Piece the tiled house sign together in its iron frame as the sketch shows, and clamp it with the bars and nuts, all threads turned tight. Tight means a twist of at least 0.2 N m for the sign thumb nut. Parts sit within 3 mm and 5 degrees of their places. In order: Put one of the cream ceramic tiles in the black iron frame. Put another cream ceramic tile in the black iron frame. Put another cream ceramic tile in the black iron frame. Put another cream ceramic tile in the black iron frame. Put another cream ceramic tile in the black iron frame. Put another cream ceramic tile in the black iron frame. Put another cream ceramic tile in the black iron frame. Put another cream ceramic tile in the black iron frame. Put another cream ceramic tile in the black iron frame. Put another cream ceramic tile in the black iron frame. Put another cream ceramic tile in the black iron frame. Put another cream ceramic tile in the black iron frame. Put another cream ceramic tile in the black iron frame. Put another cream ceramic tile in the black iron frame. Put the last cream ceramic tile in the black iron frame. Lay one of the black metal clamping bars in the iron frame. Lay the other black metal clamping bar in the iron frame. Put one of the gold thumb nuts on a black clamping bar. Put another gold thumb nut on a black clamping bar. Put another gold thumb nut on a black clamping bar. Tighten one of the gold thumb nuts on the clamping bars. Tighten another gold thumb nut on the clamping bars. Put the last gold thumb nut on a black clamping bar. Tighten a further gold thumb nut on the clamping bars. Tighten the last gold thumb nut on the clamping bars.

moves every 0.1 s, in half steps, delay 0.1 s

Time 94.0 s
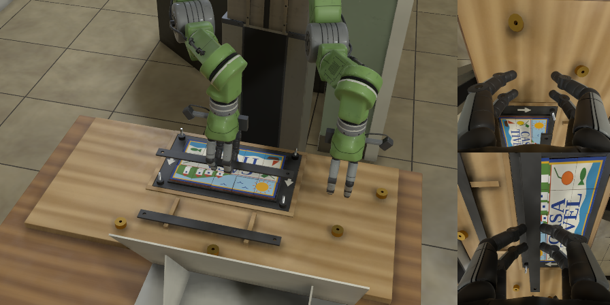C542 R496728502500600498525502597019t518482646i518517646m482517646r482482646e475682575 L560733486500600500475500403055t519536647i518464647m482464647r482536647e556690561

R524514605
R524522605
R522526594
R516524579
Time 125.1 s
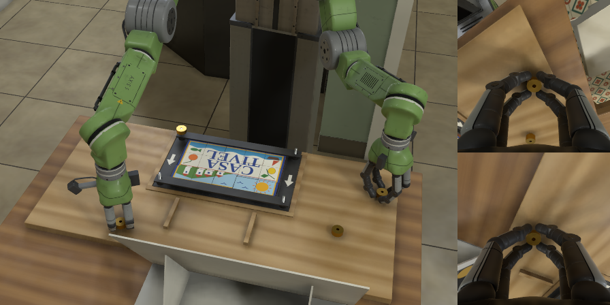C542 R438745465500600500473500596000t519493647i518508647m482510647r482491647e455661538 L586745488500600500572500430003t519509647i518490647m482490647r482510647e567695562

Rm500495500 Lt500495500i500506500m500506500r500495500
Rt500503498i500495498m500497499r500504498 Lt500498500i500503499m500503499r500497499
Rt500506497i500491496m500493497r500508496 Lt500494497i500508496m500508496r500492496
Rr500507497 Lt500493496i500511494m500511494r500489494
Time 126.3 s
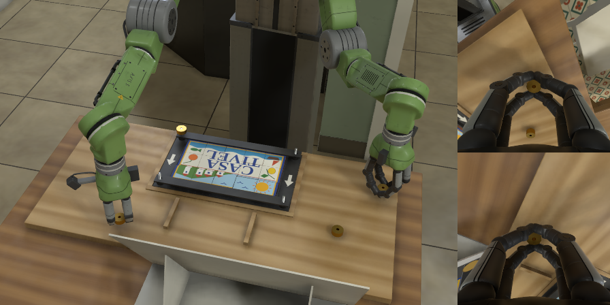C542 R438739466500600500469500595000t519496646i518503646m482504646r482498646e455663541 L585740489500600500575500434000t518506646i518494646m482495646r482506646e567693562

R527470552500426500500t499507497i500490495m500492496r500508496 L456472531500424500500t500491496i500513494m500512495
R539466573500408500500t499510496i500486493m500488494r500512494 L439466542500408500500i500514493m500514494r500486494
R547468589502400499500t499510495m500487494r500513493 L426472552500398500500t500490495i500515492m500515493r500485493
R553478597503398500500t500508496i500489495m500491496r500510495 L416486558500396500500
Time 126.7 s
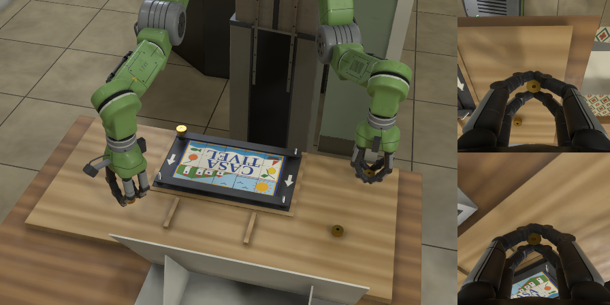C542 R446733479500600499420501560000t519497646i518503646m482504645r482498646e461673556 L574734496501600499600499491000t518505646i518494646m482495646r482506646e564694570

R552492593503396500500t500506497i500491496m500492497r500508496 L413498561501396502500
R547506582503396500500t500507497i500489495m500491496r500510496 L411502562501394502500
R535512561504412499500r500509496 L412502559501394502500
R522512538504440499500t499506497i500491495m500493496r500508496 L412500559500396503500
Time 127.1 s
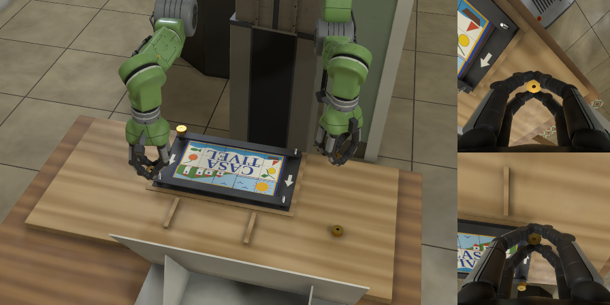C542 R455733496500600499400499493000t519497646i518503647m482504646r482498646e466677572 L555733509501600499578499563000t519505646i518494646m482495646r482506646e565698581

R512508521502468499500t499504498i500493497m500495498r500506498 L418500554500396503500
R504504509502488499500t499505497i500492496m500494497r500507496 L428502548502396503500
R501502504t500506497i500491496m500492497r500508496 L446502538502412503500
Rt500505498i500494497m500494497r500505497 L465502527501440502500
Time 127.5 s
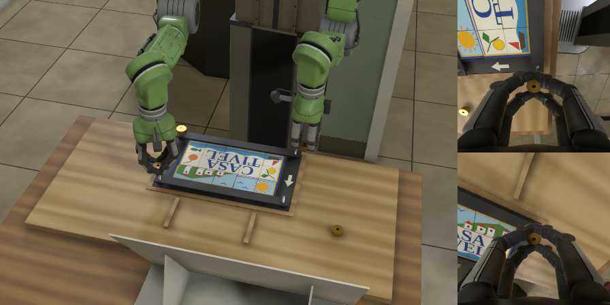C542 R456734498500600500402500479000t519496646i518503646m482505646r482498646e467678575 L541733519501600500517500598000t519505646i518494646m482495646r482506646e568699585

Rt500508497i500490495m500491496r500509496 L483502514500468503500
Rt499505498i500492497m500493497r500507497 L495502506500486503500
Ri500493497m500495498r500506498
Rt499508497i500490495m500491496r500509496 L500500503
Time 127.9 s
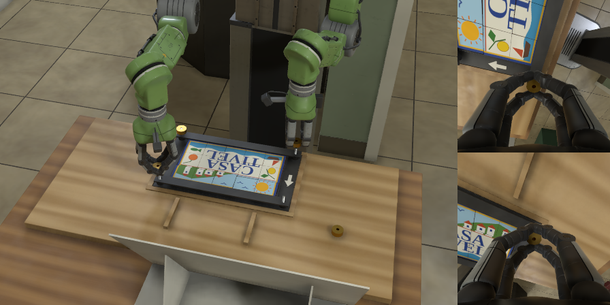C542 R457734498500600500402500479000t519496647i518503647m482505646r482498646e467678575 L538734520500600500502500600000t519505646i518494646m482495646r482506646e569699586

Rt500503499i500496498m500497499r500503499 Le505464507
Rt500508496i500489495m500491496r500509495 Le505464507
Rt500501499i500498499m500499499r500500499 Le505464507
Ri500498499m500498499r500501499
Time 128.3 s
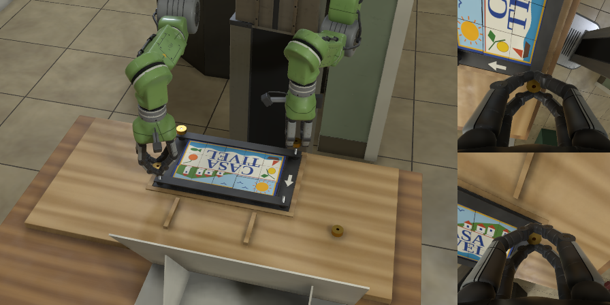C542 R457734498500600500402500479000t519497646i518503647m482504646r482498646e467678575 L538734520500600500502500600000t519505646i518494646m482495646r482506646e569699586

Rt499508497i500489495m500491496r500509496
R501500502t499506497i500491496m500492497r500508497 L501502502t500487493i500520490m500519490r500481490
R503502500t499505497i500492496m500493497r500507497 L502504499t500486493i500521489m500520489r500480489
R503506500t500501499i500497498m500498499r500502499 L502506499r500479489
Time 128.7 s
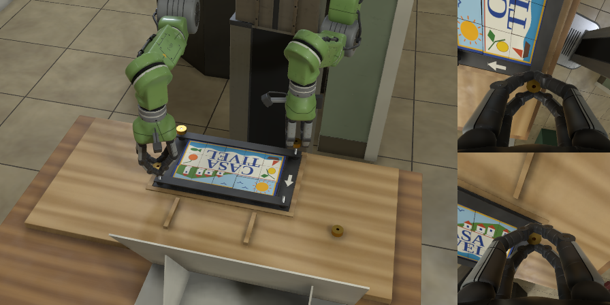C542 R457734498500600500402500479000t519497647i518503647m482504646r482498646e467678574 L538735520500600500502500600000t519503645i518497645m482497645r482504645e569700586

R501510502t500504498i500494497m500495498r500505497 L500508500t500490495i500516492m500515492r500484492e500498500
R500512503500498500500t500512495i500485493m500486493r500514493 L501512502500486500500t499489494i500517490m500517491r500483491e502496503
R500512503498496501500i500485493 L501514504500458500500t499488494e502500503
R500514503498494501500t499505498i500492497m500493497r500507497 L501514504500438500500i500519490m500518490r500481490e502504503
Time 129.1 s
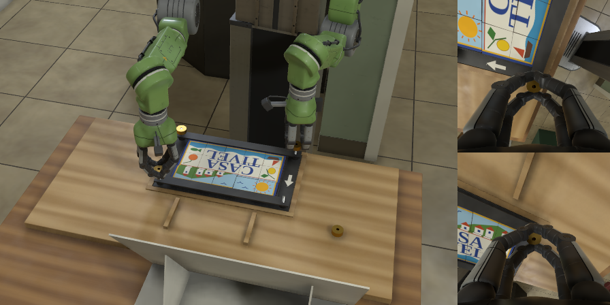C542 R457737498500600500403500478000t519497647i518504647m482504646r482497646e467679575 L538737520500600500489500599000t519504646i518497645m482497645r482504645e569700586

R501514502500494500500t499501499i500498499m500499500r500501499 L500512503500432500500i500516491m500517491r500484491
R501508502499520498500t499500499i500499499m500501500r500500499 L500508500500472500500t500487493i500518490m500519489r500482490
R500502503499568498500t500502499i500497498m500498499r500502499 L500504500500544500500t500486493i500518490r500481490
R500500503500602500500t500512495i500484492m500486493r500515493 L500500503498596501500
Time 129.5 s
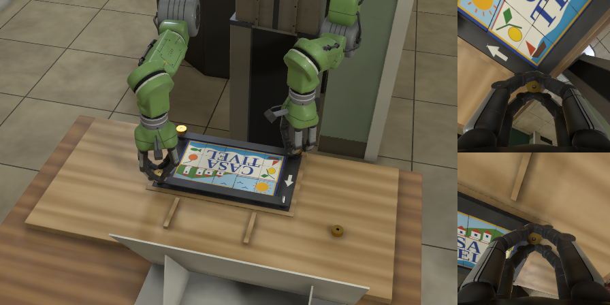C542 R457739498500600500400500497000t519495647i518505647m482506646r482497646e467680575 L539739520500600500475500597000t519504646i518497645m482497645r482504646e570700587

R500500503500614500500t500515493i500480490m500483491r500517491 L500498503498614501500t500488494i500517492m500517491r500483491
R500500503500616500500t499509495i500487494m500488494r500510495 L500498503500616500500t499486492i500519490m500518490r500480489
R500500503500616500500t499507497i500490496m500491496r500507497 L500500503500616500500
R500500503500616500500t499518491i500476487m500478488r500520488 L500500503500616500500i500520489
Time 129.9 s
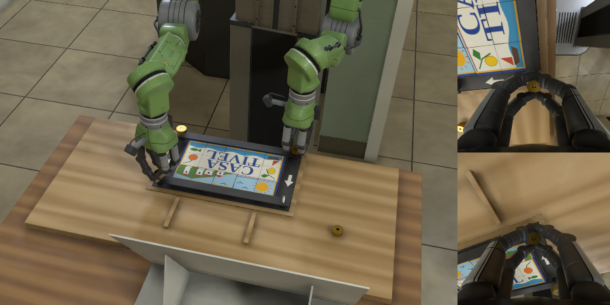C542 R457739498500600500431500572000t519494647i518505647m482506647r482498646e467683575 L538739520500600500555500583000t519504646i518496646m482498645r482505646e570698587

R500500503500616500500 L500498503499616498500m500518490
R500500500500616500500t500510495i500487494m500489495r500509495 L501500502499616498500
R500500500500616500500t500518491i500476487m500478488r500520489 L501500502500616500500
R500498503500616500500t500508496i500489495m500490496r500507497 L500498500500614500500
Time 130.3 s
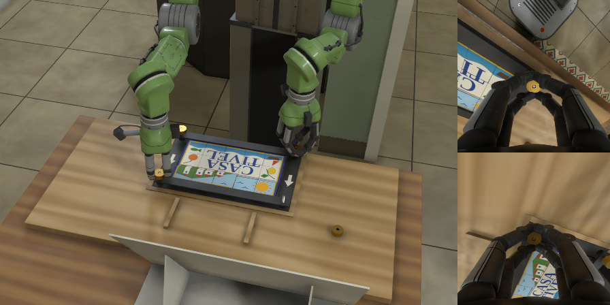C542 R457739498500600500509500600000t519495647i518505647m482506647r482498646e467686574 L538739520500600500599500513000t518503646i518496646m482498645r482505647e570696588

R500500503500616500500m500489495r500508496 L500498500500614500500
R498500501500616500500m500490496r500507497 L500498500500616500500
R498500501499616498500t500519491i500476487m500478488r500520489 L500500500500616500500
R498500501499616498500t500510495i500487493m500488494r500510495 L500500500500616500500
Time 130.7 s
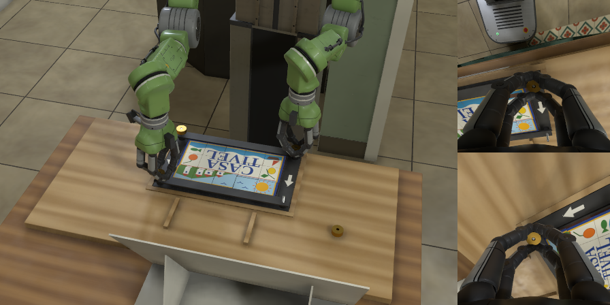C542 R457739498500600499580501560000t519495647i518505647m482507647r482498646e467688574 L538739520500600500576500435000t518503645i518496646m482499645r482506647e570693588

R500500503502616499500t499509496i500488495m500489495r500508496 L500498500498616501500
R500500503502616499500t499507497i500490496m500491496r500506497 L500498500498616501500
R501500502500616500500t499518491i500476487m500476487r500521488 L500498500498616501500
R500500503500616500500 L498498501499616498500
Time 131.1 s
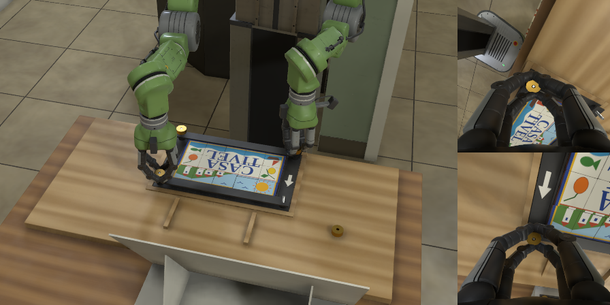C542 R457739498500600500598500479000t519495647i518505647m482508647r482497646e467690574 L539739520500600500501500400000t518503645i518494647m482499645r482506647e571690589

R500500503500614500500 L498500501499616498500
R501500502499616498500 L500500503500616500500
R501500502499616498500t500506497i500490496m500489496r500506497 L501498502501616502500
R500498503500616500500t500518491i500476487m500476487r500520489 L501500502500616500500i500524487
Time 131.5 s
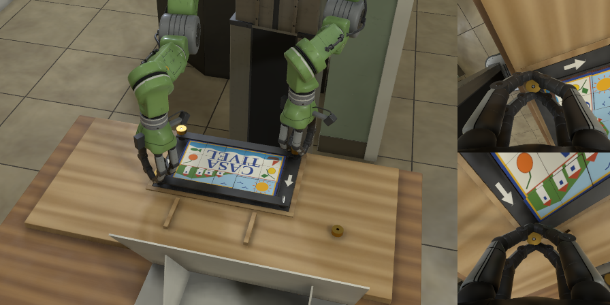C542 R457739498500600499549499413000t519495647i518505647m482508647r482498646e467692573 L538739520500600501426501433000t518503645i518493647m482499645r482506647e571687589

R498498501500616500500 L500500503498616501500
R500500500500616500500t500507497i500489495m500489495r500507497e499502498 L500498500498616501500e501494502
R500500500500616500500t500505497i500492496m500491496r500505498 L500498500500614500500
R498500501500616500500t499518491i500476486m500476487r500521488 L500500500500614500500r500477487
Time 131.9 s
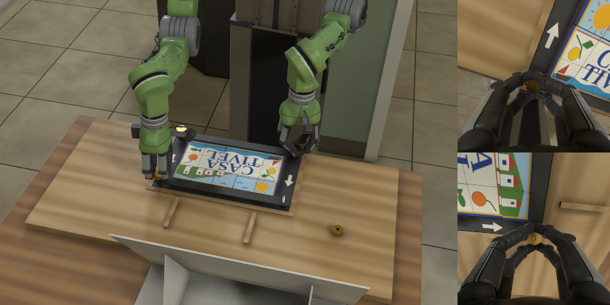C542 R457739498500600500467500405000t519494648i518505648m482508648r482497646e467693573 L538739520500600500401500511000t518503645i518493647m482500644r482506647e571685590

R500500503499616498500e499504498 L500500500500616500500e500492500
R500500503499590498500 L500498500500592500500
R500498503500544500500t500507496i500490495m500489495r500507496 L500498500500546500500
Rt500506497i500492496m500491496r500505497
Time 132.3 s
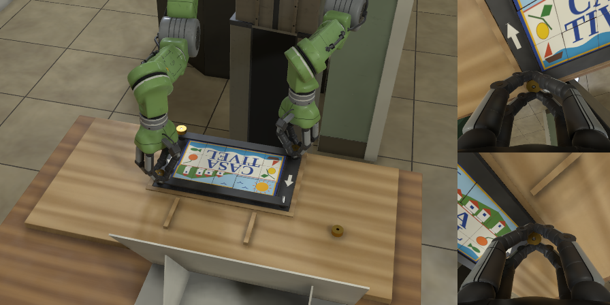C542 R457739498500600500419500442000t519495647i518505647m482508647r482498646e467693573 L539740520500600500426500567000t518503645i518493647m482500644r482507647e571683590

hold
Rt500515493i500480490m500480490r500517491
Rt499512494i500483491m500483491r500515493 Lt500490495i500520489m500513493r500480489
R498500501500498500500t499500497i500496496m500496496r500501497 L498500501500496500500t500502499i500506495m500499499r500494495
R498500501500496500500t499486499i500512499m500510499r500485500 L498500501500494500500t500515501i500489499m500482502r500511499
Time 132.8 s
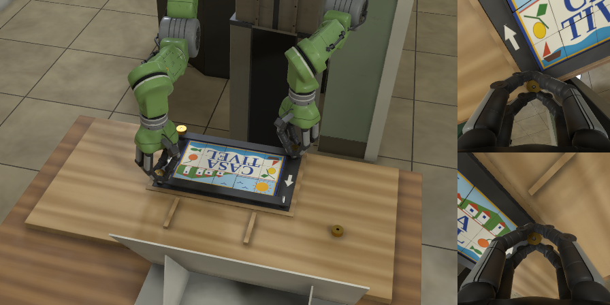C542 R457739498500600500419500442000t519494647i518506647m482508647r482497646e467693573 L539740520500600500426500567000t518504645i518493647m482500644r482507647e571683590

R500498503500496500500t500482500i500518500m500516500r500480501 L498498501500494500500t500519501i500483499m500477502r500516499
R500496503498470501500i500518501 L500496500498470501500i500484501m500476503r500518501
R501496502498424501500r500488501 L501496502498428501500t500509501m500483502r500511501
R501498502500392500500r500495500 L502498503500398500500t500503500m500494500
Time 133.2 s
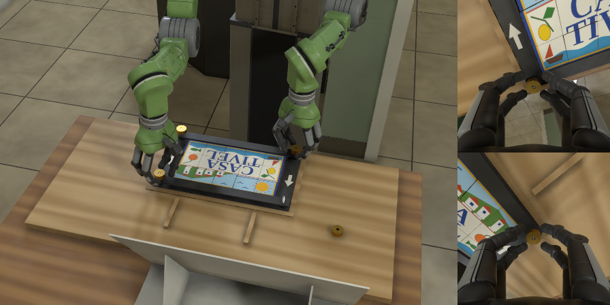C542 R457739498500600500437499422029t519477647i518522647m482522647r482478647e467693573 L538739520500600500411500546029t518522647i518478647m482477647r482523646e571684590

R501498502500382500500i500501500 L501498502500388500500m500499500r500501500
R500498503500380500500 L500498503500388500500m500502500
R500498503500380500500 L500500503500386500500
R500500503500380500500 L500500503500388500500
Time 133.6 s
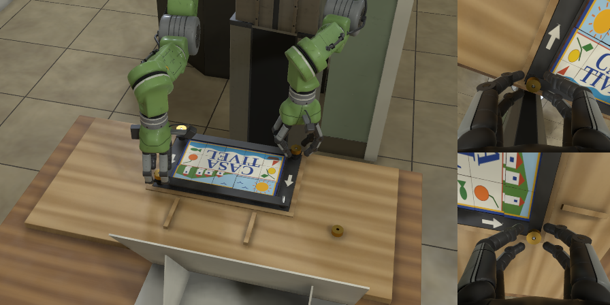C542 R457739498500600500519500402031t519477647i518524647m482524647r482476646e467692573 L538739520500600500406500466031t518523646i518477647m482476647r482524646e571687590

R501498502500380500500 L501500502500388500500
R501500502500380500500 L500498500500386500500
R500498500500380500500 L498498501500386500500
R500498503498380501500 L500500503500388500500
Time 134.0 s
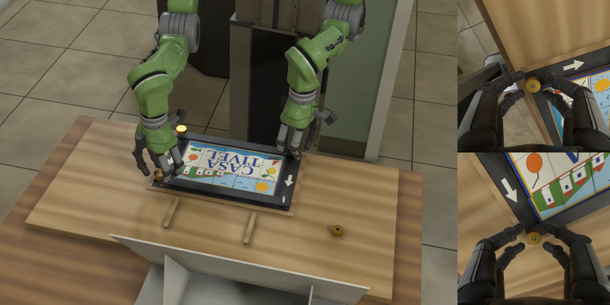C542 R457739498500600500588500452031t519477647i518524647m482524647r482476646e467690573 L538739520500600499462499408031t518523646i518477647m482476647r482524646e571691589

R500498503498380501500 L500500503500388500500
R501500502500378500500 L501498502500388500500
R501498502501378502500 L501498502501386502500
R501498502498380501500 L500500500501386502500
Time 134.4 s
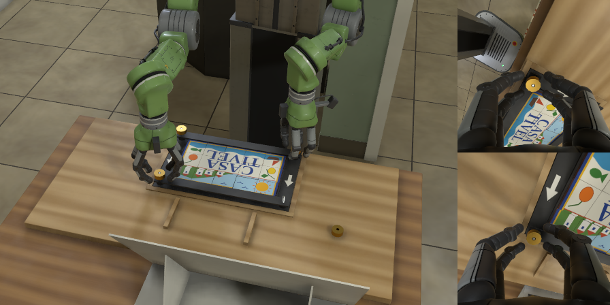C542 R457739498500600500593500538031t519477647i518524647m482524647r482476646e467688574 L539739520500600500542500409031t518523646i518477647m482476647r482524646e570694589

R503498500498380501500 L497500500500388500500
R506500501500380500500 L498500497502388499500
R507498500500380500500 L499500496500388500500
R506500505500380500500 L504500495500388500500
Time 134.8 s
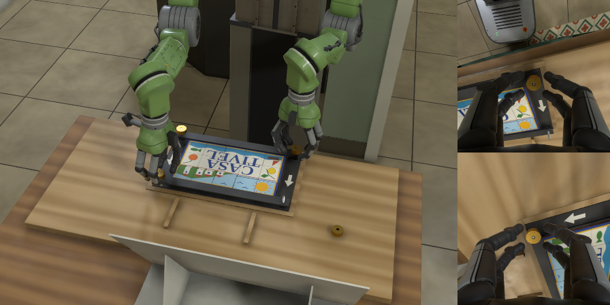C542 R458739498500600500530500595031t519477647i518524647m482524647r482476646e467686574 L538739519500600500595500469031t518523646i518477647m482476647r482524646e570697587

R506498508498380501500 L505498497500388500500
R504498509498380501500 L509498499500386500500
R504498512500380500500 L510498500500386500500
R499500513500380500500 L509500503500388500500
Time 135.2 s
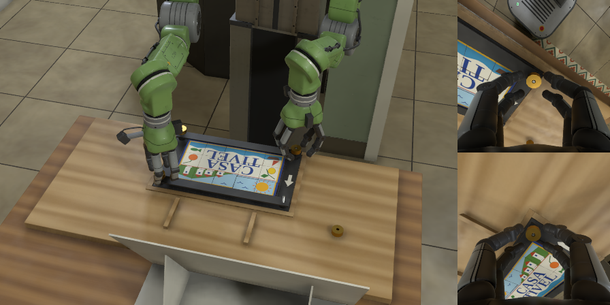C542 R459739500500600500445500584031t519477647i518524647m482524647r482476646e467684576 L540739518500600500587500550031t518523646i518477647m482476647r482524646e569699586

R495498513500380500500 L511500505500388500500
R492498513500380500500 L510500508500388500500
R490498510498380501500 L510500510500388500500
R486500508498380501500 L508500514500388500500
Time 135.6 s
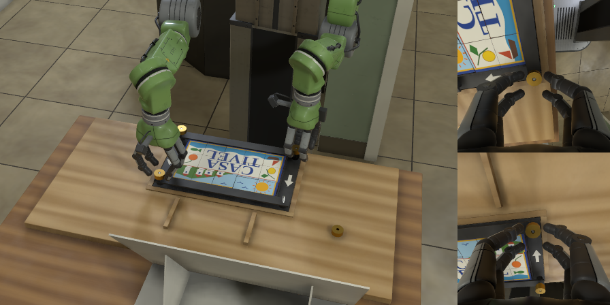C542 R457739502500600500401500511031t519477647i518524647m482524647r482476646e467681578 L542739519500600500523500597031t518523646i518477647m482476647r482524646e569701587

R483500507500380500500 L507498517500386500500
R487498502500406500500 L503498515500412500500
R494498502500452500500 L501500509500456500500
L500500503500488500500
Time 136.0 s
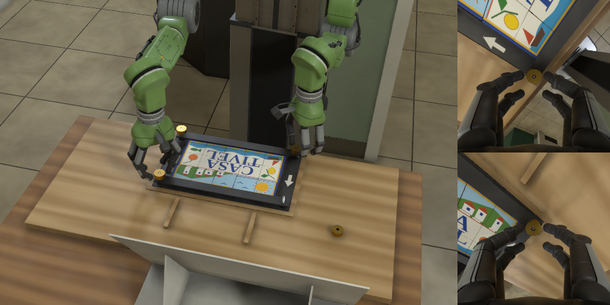C542 R455739502500600499414500449031t519477647i518524647m482524647r482476646e467679578 L543739522500600500463500593031t518523646i518477647m482476647r482524646e570702589

hold
hold
R501500502500502500500t500506499i500495500m500494499r500505500 L500500503500502500500t500495500i500505500m500505500r500495500
R501500502500504500500 L500500503500504500500
R501498502500506500500t500506500i500495500m500494500 L501500502500506500500i500506500m500505500
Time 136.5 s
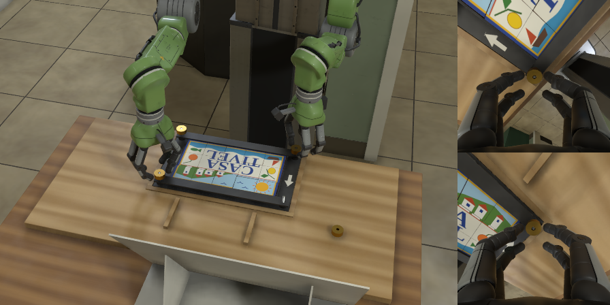C542 R455739502500600500414500450027t519479647i518522647m482522647r482478646e467679578 L542739522500600500463500593027t518521646i518479647m482478647r482522646e570702589

Ri500496500m500496500r500505500 L501498502500506500500i500501500m500501500r500499500
R498498501500504500500t500507498i500490497m500491497r500510497 L501498502500504500500t500492497i500513495m500512496r500489496
R501498502500512500500t500516493i500477490m500479490r500522491 L501500502500512500500t500485494i500523490m500521491r500480491
R508500504500552500500t500520490i500473486m500475487r500524487 L501500494500550500500t500482492i500527487m500525488r500476489
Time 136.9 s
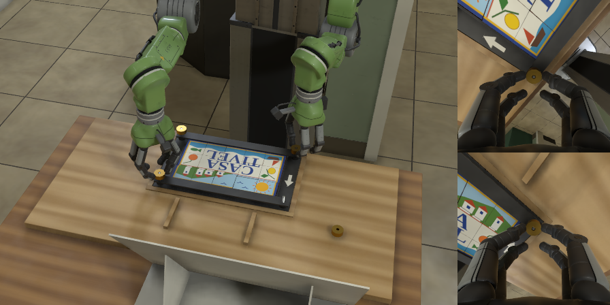C542 R455739502501600500412501453020t519482647i518518647m482514645r482486645e467679578 L543739522500600500467500594022t518519646i518481647m482486645r482515645e570702589

R513498505498594501500t500515493i500479491m500487494r500513494 L501498487498590501500m500517492
R518498502498616501500t500515494i500481493m500493498r500506498 L501498484498608501500t500481492i500528487m500513493r500487494
R519498499500620500500t500513495i500484494m500495499r500504499 L499498484499612498500m500514493r500487494
R517496496500620500500t500513496i500484494m500496499r500504499 L494498485499614498500i500526488m500512494r500488495
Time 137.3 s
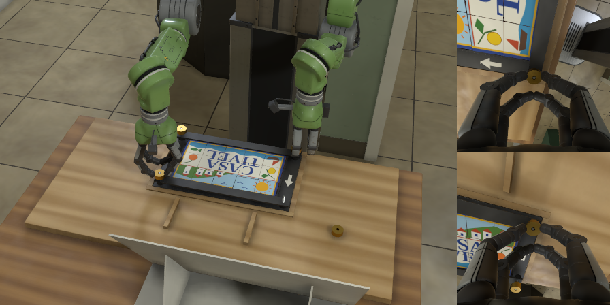C542 R458739502500600500402500518019t518483646i518517646m482505642r482494642e468683579 L542739519500600500529500596019t519518646i518483646m482495641r482506641e569701587

R516498491500620500500t500512496i500485495m500497499r500503499 L491498487500616500500t499483493i500525489m500511495r500490495
R514498488500620500500t500511497i500488496m500499500r500501500 L489498488500614500500t499484494i500523491m500509496r500491497
R510498486500620500500t500508497i500490497m500502501r500499501 L486498490498614501500t500485494i500522491m500508496r500492497
R506498484499620498500t500507498i500492498m500504502r500497502 L484498494498614501500t500486495i500521492m500507497r500493498
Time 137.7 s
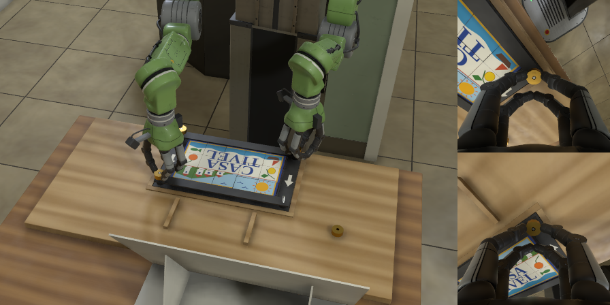C542 R461739500500600500451500587019t518483647i518518647m482506643r482493643e468685576 L540739516500600500591499542020t519518646i518483646m482494642r482506642e568700584

R501498484499620498500t500505498i500494498m500505502r500495502 L483498497500614500500t500486495i500519492m500506497r500494497
R499500484500622500500i500495499m500505502r500495502 L484498501500614500500t499487495i500518493m500505498r500496498
R494500485500622500500t500504499i500496499m500505502r500495502 L483498504498614501500t499488496i500516494m500504499r500497499
R491498487500620500500r500496501 L484498509498614501500t499489496i501515494m500502499r500498499
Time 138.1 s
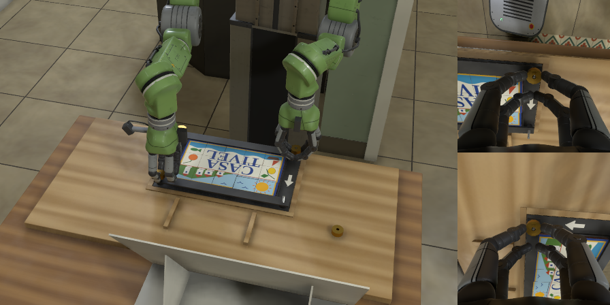C542 R461739496500600500536500593020t518482647i518518647m482511645r482488645e468686572 L537739516500600501592500461020t519518646i518482646m482494642r482506642e568697583

R488500489500620500500t500503499i500497499m500503501 L486498512498614501500t500490497i501515495r500499500
R485500493500620500500r500498500 L489498515500614500500t500491497i501514495m500501499
R482500495500620500500i499497499m500502500r500498500 L491498516500614500500i501513496m500501500r500501500e508480511
R483500500500620500500i499497499 L495498518500614500500t499492497i501513496m500500501e510480515
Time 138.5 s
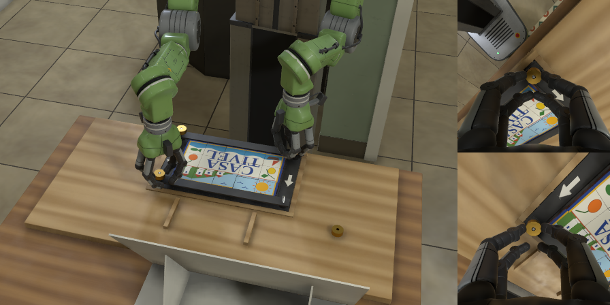C542 R458739494500600500595500532021t518482647i518519647m482514646r482485646e467688570 L534739519500600500533500406020t519518646i518482647m482493643r482507643e570694585

R482498503500620500500t501504498i499495498m500499499r500501499e497504500 L498498518498614501500i501512496m500499500r500501500e511480516
R483498507500620500500t501506498i499491498m500495499r500505499e493514500 L503500518498616501500t499493498i501512496m500499500r500501501
R484498511500620500500t501509497i499489496m500492497r500508497e493516505 L505500518500614500500t500494498i501511496m500498500r500502501
R486498515500620500500t500511496i499485495m500490496r500510496e496514508 L509498516500614500500i501511496
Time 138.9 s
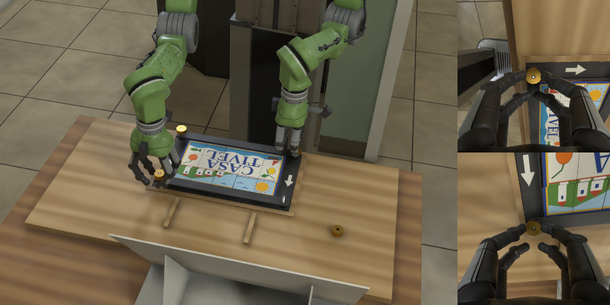C542 R455739494500600500585500447020t518482647i518518647m482513645r482486645e465690570 L535739522500600500452500412021t518518646i518481647m482492643r482508643e572691589

R490500517500620500500i499487495m500494497r500507497e495510511 L512498514500614500500i501511496
R494500519500620500500t500508497i499489496m500499500r500501500e498512511 L515500511500614500500i501511496
R497498519500620500500t500506498i499492498m500503502r500497502e499512513 L516500509500614500500t500493498i501513496m500501500r500499500
R501498519500620500500t500505498i499493498m500505502r500495502e500512514 L518498505500614500500i501514495m500502499r500498499
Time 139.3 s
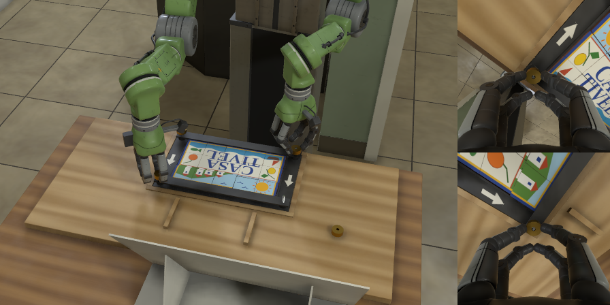C542 R453739498500600500514500401019t518483647i518518647m482507643r482492643e465692573 L537739524500600500403500477021t519518646i518481647m482491643r482510644e573687592

R504500519500620500500t500504499i499494499m500505502r500495502e503510515 L517498500500614500500t499492497i501514495m500503499r500497499e496496508
R508500519500620500500i499495499m500505502r500495502 L517500496500614500500i501513495m500501499r500499499e495500503
R510498515500612500500t500504499i499496499e502506506 L515500494500606500500t499493497i501512496m500500501e494496502
R507500510500570500500i499496499e503502508 L509498496500568500500i501511497m500499501r500501501
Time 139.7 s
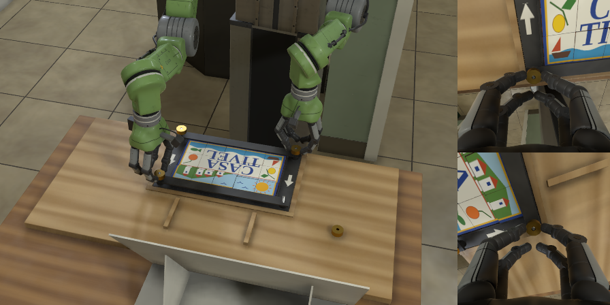C542 R454739501500600500433500426020t518482647i518518647m482512645r482487645e466695576 L541739524500600500417500556021t518518647i518482647m482493643r482508643e572686594

R503500505500526500500t500503499i499496499m500502500r500498500e502500503 Lt500492497i501511496
Ri499497499 Lt500490497i501513496m500502499r500499500
Ri499497499r500498500 Lt500491497i501513496
Ri499496499r500499500 Li501512496m500501499r500499499
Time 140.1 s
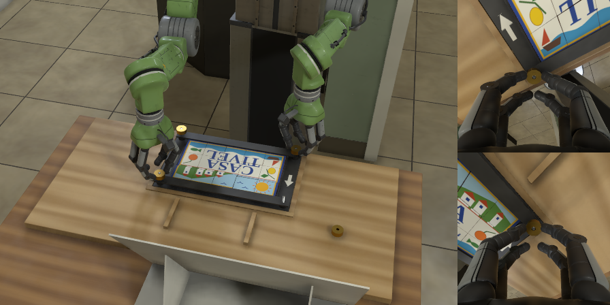C542 R454739502500600500419500442021t518482647i518519647m482515646r482484646e466695576 L542739523500600500430500571021t518519647i518482647m482493643r482508643e572685594

Rt500505498i499493498m500497499r500503499 Lt500492497i501511496m500499500r500501500
R498500501t500507498i499491497m500495499r500505499 Lt500493498i501510497m500498501
Ri499490496m500495498r500506498 Li501509497m500498501r500502501
Ri499491497 Lt500494498i501509497m500498501r500502501
Ri499493498m500499500r500501500 Lt500496499i501506498m500495502r500505502
Rt501505498i499495499m500502501r500498501 Li501505498
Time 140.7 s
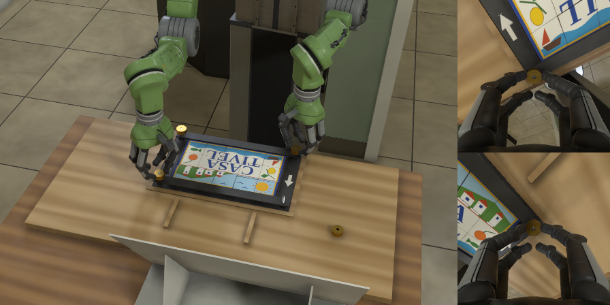C542 R454739502500600500419500441020t518482647i518518647m482510644r482490644e466695576 L542739523500600500430500571021t519519647i518482647m482491644r482510644e572685594

Ri499496499m500503501r500496501 Li501505498
Rt500502499i499498499m500501500r500499500 Lt500497499i501503499m500500499r500500499
R500500500500498500500t499500500i500499500m500499499r500502499 L501500502500498500500t500499500i500501500m500503499r500497499
R501500502500496500500t499499500i500501500m500499499r500501499 L501500502500496500500t500501500i500499500m500502499r500499499
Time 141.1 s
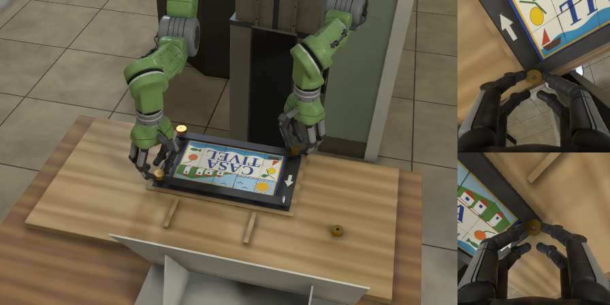C542 R454739502500600500419500441021t519481647i518518647m482512645r482487645e466695576 L542739523500600500430500571022t519519647i518481647m482488645r482513645e572685594

R501500502500496500500t500499500i500502500m500501500 L501500502499496498500t500502500i500499500m500499500
R497500500500470500500t500498500i500502500m500502500r500498500 L496500505499472498500t500502500i500498500r500502500
R493500493500426500500t500497500i500503500m500503500r500497500 L490500510500428500500t500503499i500497500m500497500r500503500
R491498487498394501500t500496500i500504500m500508501r500492501 L485498510500396500500t500503499i500496499m500492501r500508501
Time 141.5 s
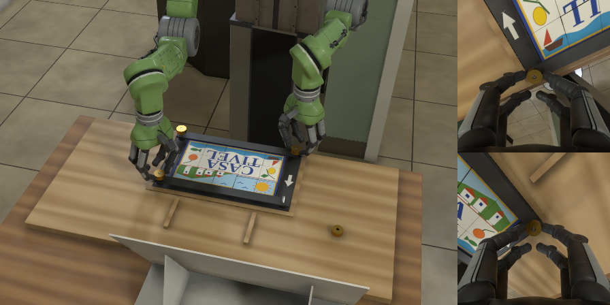C542 R454740501500600500430500428025t518480647i518520647m482512644r482488644e466694575 L541739524500600500419500559026t519522647i518479647m482488644r482513644e573686593

R493498483498382501500i500503500m500509502r500491502 L483498507500386500500t500502500m500491502r500509502
R496498483500380500500m500508502r500492502 L482498503498384501500i500498500m500491502r500508502
R500498483500380500500m500506502 L484500499498384501500
R504498485500382500500r500497501 L485500496500384500500r500503501
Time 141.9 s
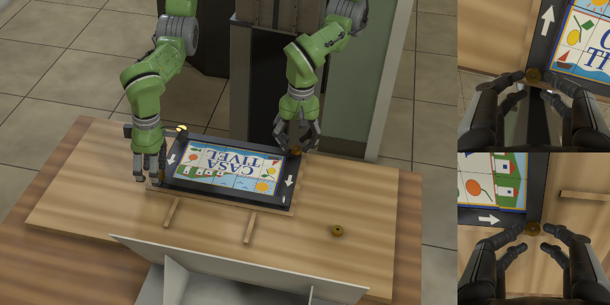C542 R452740497500600500508500400031t518476647i518523647m482521646r482479646e465691572 L538739525500600500402500480032t519524647i518476647m482479646r482521646e573690592

R508498487500382500500 L485500493500384500500
R512498489498382501500m500501500 L486498490500386500500m500499500
R516498491498380501500 L491498487501386502500i500501500
R518498495500380500500 L495500486501384502500
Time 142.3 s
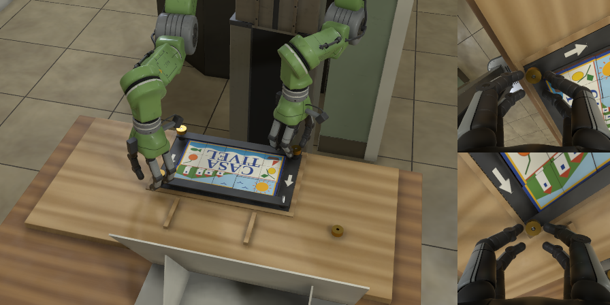C542 R454740494500600500581500442032t518476647i518524647m482523647r482477647e466689570 L534739522500600500450500413032t519524647i518476647m482477646r482523647e571694588

R518498497500382500500 L497500485500384500500
R517500503500380500500 L501498484499384498500
R518498505500380500500 L504498485500384500500
R517498510500380500500 L508500487500384500500
